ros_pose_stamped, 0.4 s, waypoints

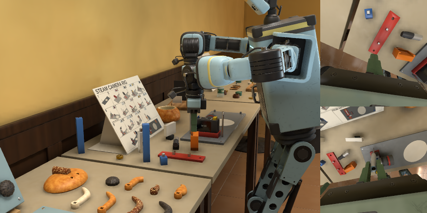R 391 46 1065, 0 1 -100, -27 -96 -1, 17. L 360 362 981, 0 -1 -100, 2 -100 1, 0. Base. Camera 294 1717 1376, 14 -97 -22, -99 -14 -2
right_pose: {position: {x: 0.3911, y: 0.0460, z: 1.0646}, orientation: {x: -0.991, y: 0.134, z: -0.001, w: 0.003}}
right_gripper: {position: 0.0171}
left_pose: {position: {x: 0.3596, y: 0.3623, z: 0.9813}, orientation: {x: 1.000, y: 0.012, z: 0.001, w: 0.003}}
left_gripper: {position: 0.0000}
base: {forward: 0.0000, left: 0.0000, turn_left: 0.000}

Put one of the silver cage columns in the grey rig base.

right_pose: {position: {x: 0.3913, y: 0.0468, z: 1.0049}, orientation: {x: -0.991, y: 0.134, z: -0.001, w: 0.003}}
right_gripper: {position: 0.0000}
left_pose: {position: {x: 0.3595, y: 0.3623, z: 0.9812}, orientation: {x: 1.000, y: 0.012, z: 0.001, w: 0.003}}
